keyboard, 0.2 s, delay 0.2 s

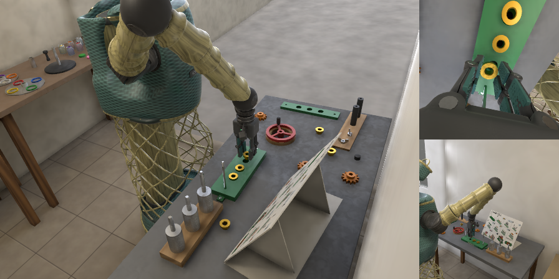R 66 788 981, 1 100 0, -86 1 51, 31. Base. Camera 862, -6 59 81, 100 10 0

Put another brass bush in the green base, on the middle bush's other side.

> a1 f1 s1 x31
